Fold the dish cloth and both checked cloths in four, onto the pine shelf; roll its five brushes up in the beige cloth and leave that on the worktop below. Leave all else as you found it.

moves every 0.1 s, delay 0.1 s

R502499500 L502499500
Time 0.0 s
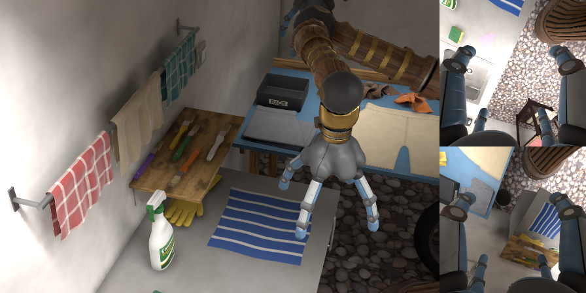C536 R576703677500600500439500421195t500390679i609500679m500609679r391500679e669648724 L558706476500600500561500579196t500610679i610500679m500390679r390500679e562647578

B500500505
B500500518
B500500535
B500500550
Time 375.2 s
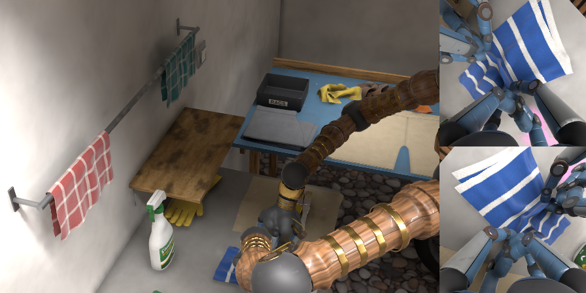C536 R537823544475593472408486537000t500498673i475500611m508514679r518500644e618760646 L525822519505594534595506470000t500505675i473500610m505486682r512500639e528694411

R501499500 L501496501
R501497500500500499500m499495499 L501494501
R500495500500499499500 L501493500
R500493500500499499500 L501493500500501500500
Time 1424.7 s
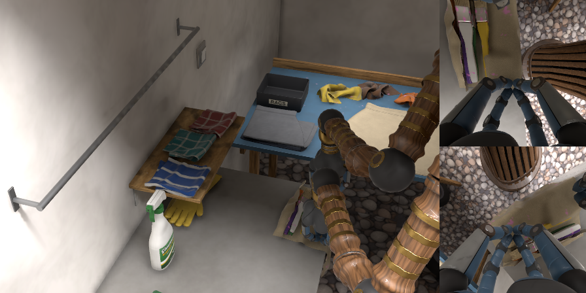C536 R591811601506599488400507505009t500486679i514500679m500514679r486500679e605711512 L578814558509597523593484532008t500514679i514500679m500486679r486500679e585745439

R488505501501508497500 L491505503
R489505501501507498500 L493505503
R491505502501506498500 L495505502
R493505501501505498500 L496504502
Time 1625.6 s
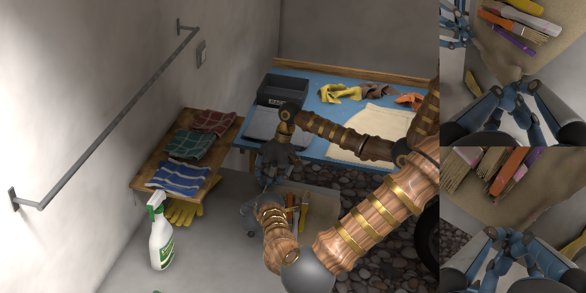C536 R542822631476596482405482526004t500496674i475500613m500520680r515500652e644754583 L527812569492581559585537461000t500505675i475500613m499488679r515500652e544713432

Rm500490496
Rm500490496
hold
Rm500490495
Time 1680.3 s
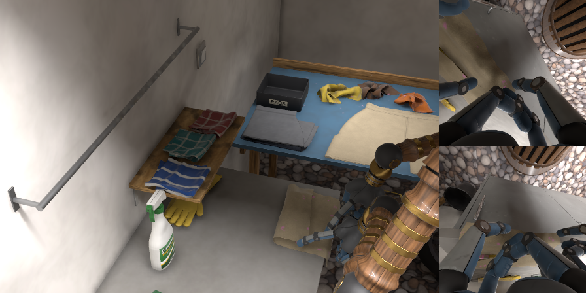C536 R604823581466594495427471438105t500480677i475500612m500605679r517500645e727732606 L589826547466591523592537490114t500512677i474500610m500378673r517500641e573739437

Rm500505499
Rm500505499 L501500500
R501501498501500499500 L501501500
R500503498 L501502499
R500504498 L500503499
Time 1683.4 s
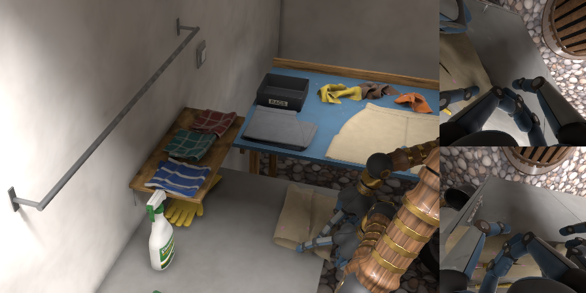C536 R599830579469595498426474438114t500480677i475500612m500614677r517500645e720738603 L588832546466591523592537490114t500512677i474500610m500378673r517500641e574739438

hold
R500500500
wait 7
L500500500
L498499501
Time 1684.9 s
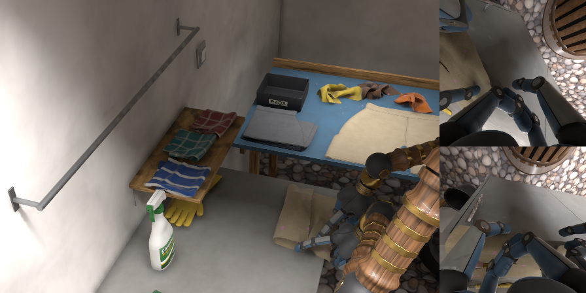C536 R599830580468595497426474438114t500480677i475500612m500614677r517500645e720738603 L587832547466591523592537490114t500512677i474500610m500378673r517500641e574739438

L495498502
L496498501
L496498501
L496498501
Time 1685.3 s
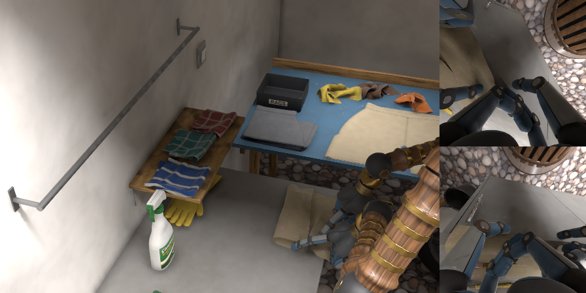C536 R599830580468595497426474438114t500480677i475500612m500614677r517500645e720738603 L585832548466591523592537490114t500512677i474500610m500378673r517500641e573739438

L496498501
L496497501
L496497501
L497498501
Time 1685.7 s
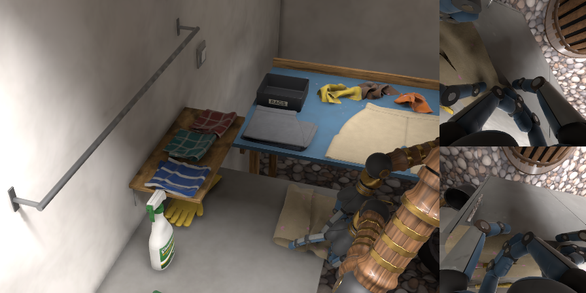C536 R599830580468595497426474438114t500480677i475500612m500614677r517500645e720738603 L583831549466591523592537490114t500512677i474500610m500378673r517500641e573739438

hold
hold
hold
L501496499
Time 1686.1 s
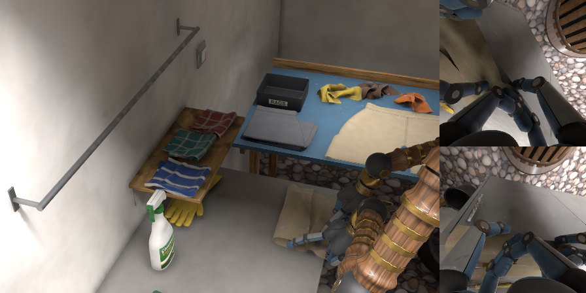C536 R599830580468595497426474438114t500480677i475500612m500614677r517500645e720738603 L582830549466591523592537490114t500512677i474500610m500378673r517500641e573738438

L501493499
L501493499
L501493500
L500492500
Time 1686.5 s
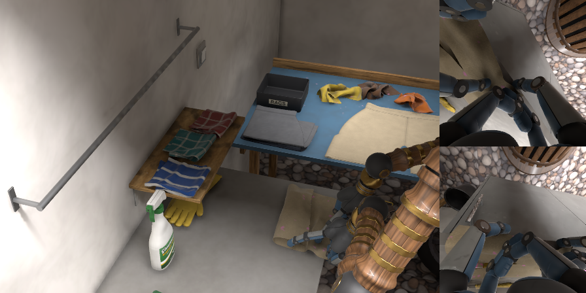C536 R599830580468595497426474438114t500480677i475500612m500614677r517500645e720738603 L582828549466591523592537490114t500512677i474500610m500378673r517500641e572738438

L500493500
L501496499
hold
hold
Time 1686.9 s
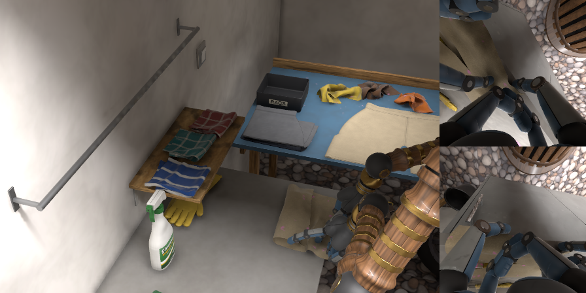C536 R599830580468595497426474438114t500480677i475500612m500614677r517500645e720738603 L582826549466591523592537490114t500512677i474500610m500378673r517500641e572738437

hold
R502500499 L501499500
R504500499 L502498500
R505499499 L503497499
R505499499 L503497498
R505499498 L503497498
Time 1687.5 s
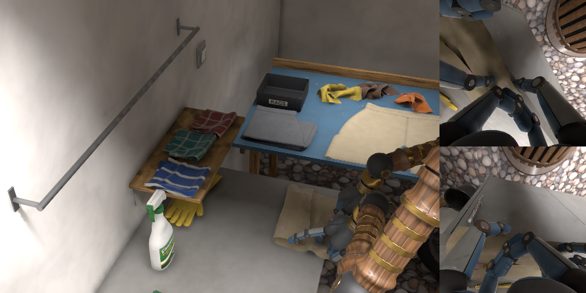C536 R600830579469595497426474438114t500480677i475500612m500614677r517500645e721737603 L582825549466591523592537490114t500512677i474500610m500378673r517500641e572738437

R505499498500499500500 L503498499
R506499498 L503498499
R506499499500499500500 L503498499
R505498499 L503498498
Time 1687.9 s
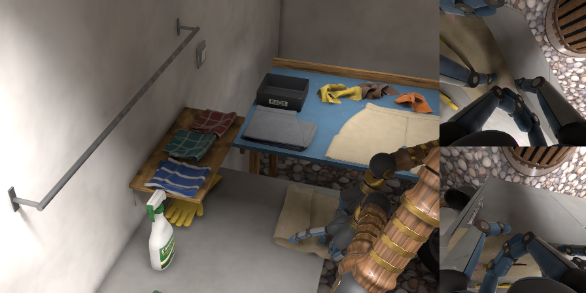C536 R602830579469595497426474438114t500480677i475500612m500614677r517500645e722736603 L583824549466591523592537490114t500512677i474500610m500378673r517500641e572738437

R505496499500499500500 L502498499
R504495500
R502494500e502497505 L501499499
R501494500499501501500e502498504
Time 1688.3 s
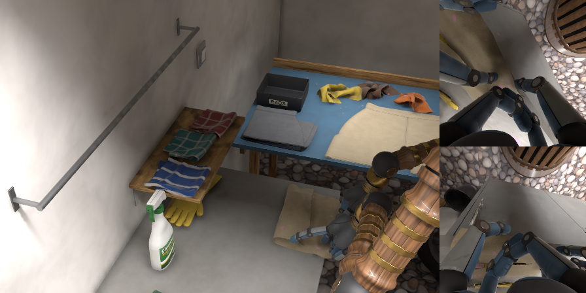C536 R604829579469595497427474437114t500480677i475500612m500614677r517500645e724735604 L584823548466591523592537490114t500512677i474500610m500378673r517500641e572738437

R502494500 L501499499
R502495500
R502496500
R501496500 L501499500
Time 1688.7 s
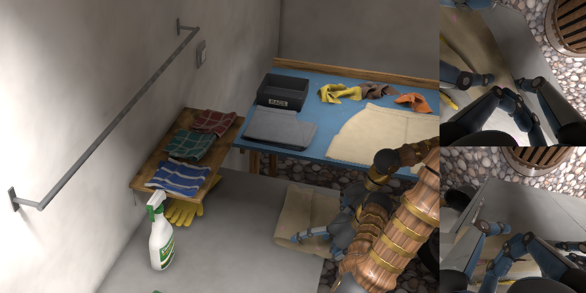C536 R604826579468595496427473438114t500480677i475500612m500614677r517500645e725734605 L584823548466591523592537490114t500512677i474500610m500378673r517500641e572738437

R501497500500500501500
R501498500
hold
hold
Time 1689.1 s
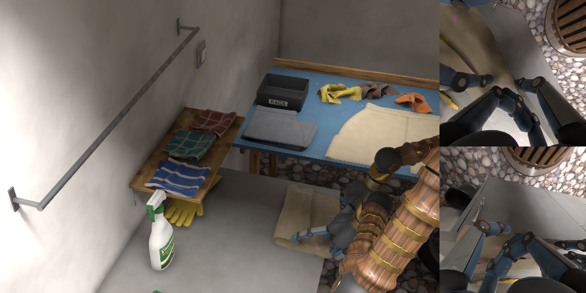C536 R604825579467594496427472438114t500480677i475500612m500614677r517500645e726733605 L584823548466591523592537490114t500512677i474500610m500378673r517500641e572738437

hold
R502499502499503501500 L501499499
R503499504498505502500
R504499506497506504500 L502499499
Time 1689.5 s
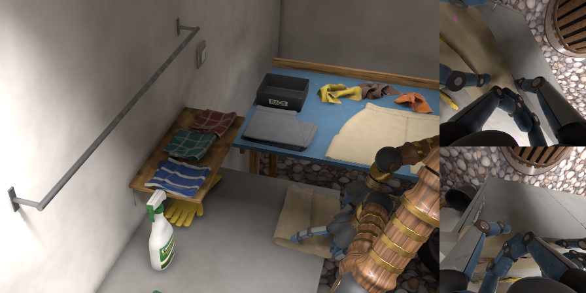C536 R605825580466594496425471440114t500480677i475500612m500614677r517500645e726733605 L584823548466591523592537490114t500512677i474500610m500378673r517500641e572738437

R503499508497508504500 L502499499
R504498509497509504500 L501498499
R504498510497509505500 L501498499
R504499510496510506500
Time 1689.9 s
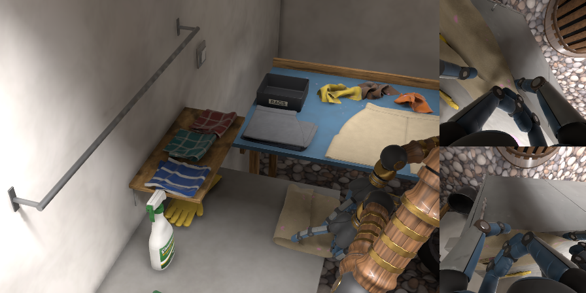C536 R606825583461592496421465450114t500480677i475500612m500614677r517500645e731730602 L584823548466591523592537490114t500512677i474500610m500378673r517500641e572738437

R505500511496511506500 L501499499
R505499511496512507500 L502498499
R505499511495513507500
R505499511494513507500
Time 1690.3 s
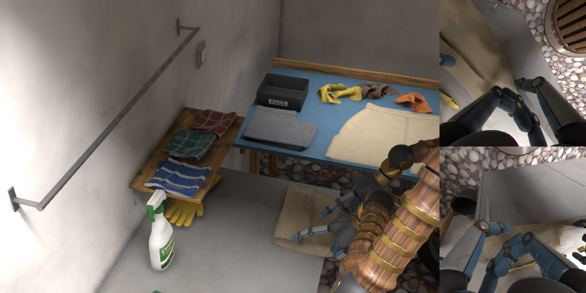C536 R607824589451587498417453469114t500480677i475500612m500614677r517500645e738726596 L585822548466591523592537490114t500512677i474500610m500378673r517500641e572738437

R505500512494512507500
R505501512494512507500 L501499499
R504500512494512507500
R504500511494512507500
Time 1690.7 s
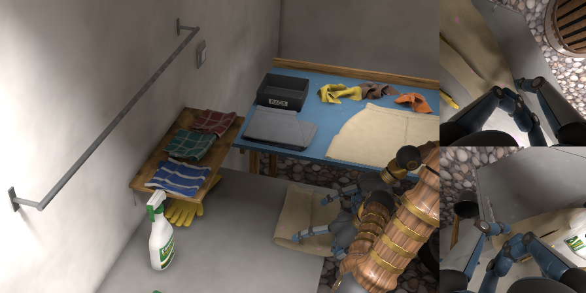C536 R608824594443582500418444487114t500480677i475500612m500614677r517500645e743723590 L585822548466591523592537490114t500512677i474500610m500378673r517500641e572738437

R504501510494512507500
R503502509494511507500
R502502509494511507500
R503502508495510506500
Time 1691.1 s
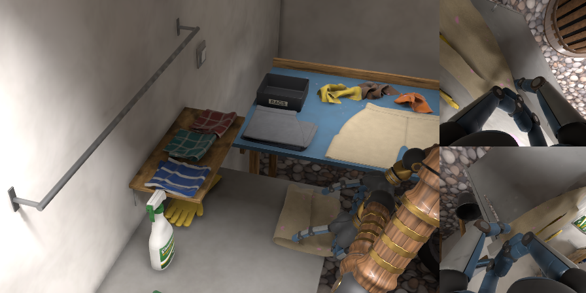C536 R609825600434575504425434510114t500480677i475500612m500614677r517500645e745721585 L585822548466591523592537490114t500512677i474500610m500378673r517500641e572738437

R503501507496509505500 L501499499
R502501506496508505500
R501501505496507505500
R502502505496507504500
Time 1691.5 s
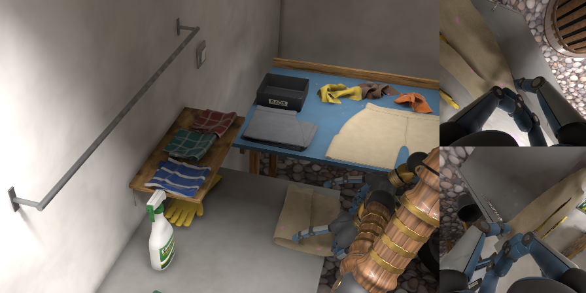C536 R610825603430571507432430523114t500480677i475500612m500614677r517500645e746720580 L585822548466591523592537490114t500512677i474500610m500378673r517500641e572738437

R502501504497505503500
R501500502499503502500
R501500500500501500500
hold
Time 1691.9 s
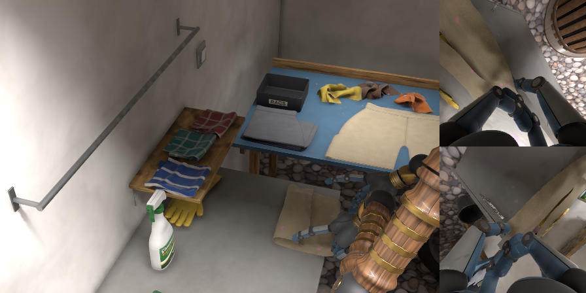C536 R610826605427568510438428531114t500480677i475500612m500614677r517500645e746720578 L585822548466591523592537490114t500512677i474500610m500378673r517500641e572738437

hold
Lm500509504
Lm500514506
Lm500514506
Lm500514505
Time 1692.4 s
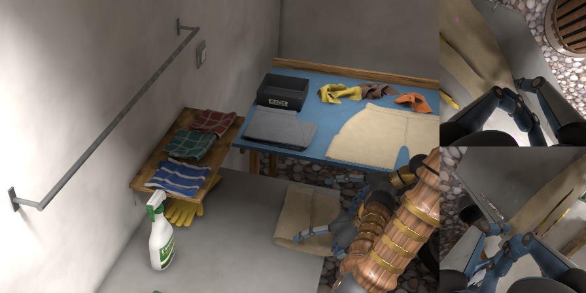C536 R610826605428568510437429531114t500480677i475500612m500614677r517500645e746721578 L585822548466591523592537490107t500512677i474500610m500385676r517500641e572738437

Lm500515504
Lm500515504
Lm500515503
Lm500515503
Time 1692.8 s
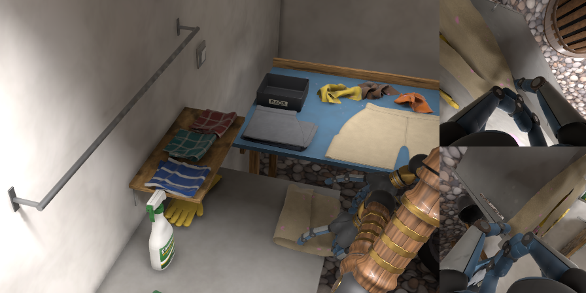C536 R610826605428568510437429531114t500480677i475500612m500614677r517500645e746721578 L585822548466591523592537490090t500512677i474500610m500402682r517500641e572738437

Lm500515502
Lm500513502
Lm500512501
Lm500511501
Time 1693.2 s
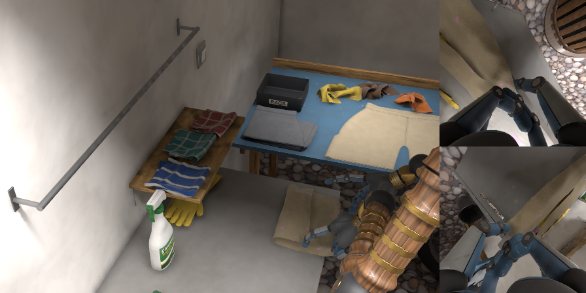C536 R610826605428568510437429531114t500480677i475500612m500614677r517500645e746721578 L585822548466591523592537490073t500512677i474500610m500419685r517500641e572738437

Rm500497501 Lm500511501
Rm500487505 Lm500510501
Rm500485505 Lm500509501
Rm500485505 Lm500509501
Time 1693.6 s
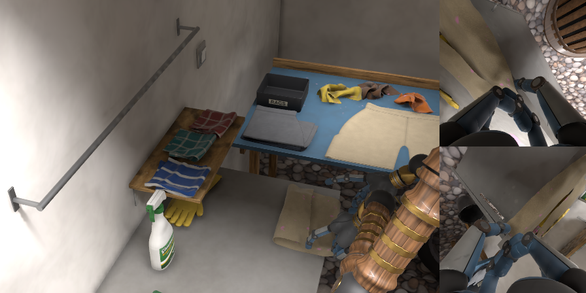C536 R610826605428568510437429531112t500480677i475500612m500612678r517500645e746721578 L585822548466591523592537490062t500512677i474500610m500430686r517500641e572738437

Rm500485504 Lm500510500
Rm500485503 Lm500510500
Rm500485503 Lm500510500
Rm500485502 Lm500510500
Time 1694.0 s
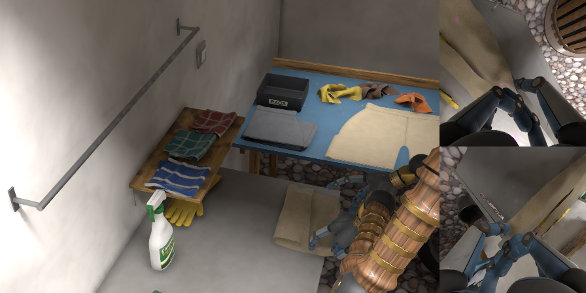C536 R610826605428568510437429531091t500480677i475500612m500591684r517500645e746721578 L585822548466591523592537490049t500512677i474500610m500443686r517500641e572738437

Rm500485502 Lm500510500
Rm500485501 Lt500499499m500511499
Rm500487500 Lm500511499
Rm500490500 Lt500498498m500511498
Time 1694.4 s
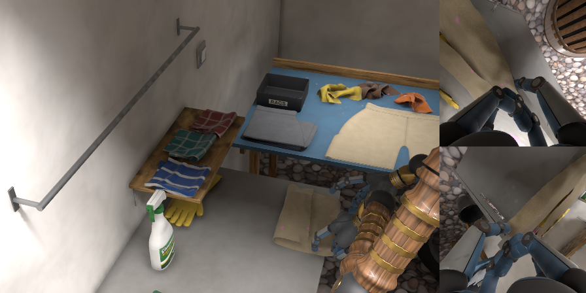C536 R610826605428568510437429531074t500480677i475500612m500574687r517500645e746721578 L585822548466591523592537490038t500512677i474500610m500454686r517500641e572738437

Rm500493499 Lt500499499m500511498
Rm500494499 Lm500511498
Lm500510498
Rt500498501m500496499 Lm500510497
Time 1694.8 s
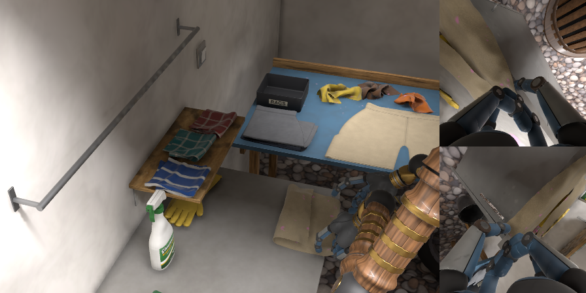C536 R610826605428568510437429531063t500481677i475500612m500563686r517500645e746721578 L585822548466591523592537490023t500510675i474500610m500467684r517500641e572738437

Rt500497502m500496499 Lm500511497
Rm500496499 Lm500510497
Rm500496498 Lm500510497
Rm500497498 Lm500510496
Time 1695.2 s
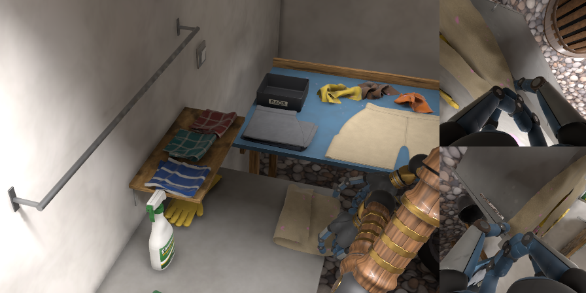C536 R610826605428568510437429531061t500478679i475500612m500559685r517500645e746721578 L585822548466591523592537490011t500510675i474500610m500479681r517500641e572738437

Rm500497498 Lm500510496
Rm500496498 Lm500510496
Rm500496498 Lm500509496
Rm500496498
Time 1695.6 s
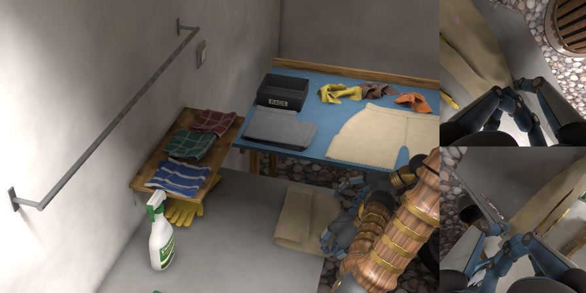C536 R610826605428568510437429531057t500478679i475500612m500554682r517500645e746721578 L585822548466591523592537490000t500510675i474500610m500490677r517500641e572738437

Rt500501499m500496498
Rt500503498m500496498 Lt500492499
Rt500504497
Rt500504497 Lt500493499
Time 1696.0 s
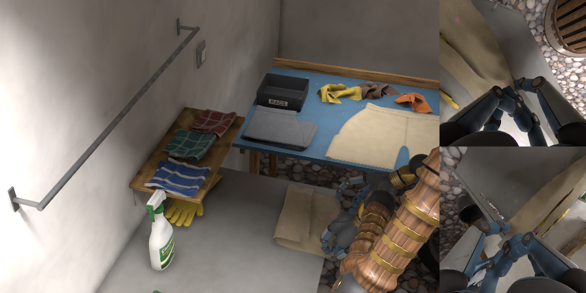C536 R610826605428568510437429531051t500478678i475500612m500549680r517500645e746721578 L585822548466591523592537490000t500510676i474500610m500491677r517500641e572738437

Lt500496498
hold
Lt500496497
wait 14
R499501499
R498503499500500501500
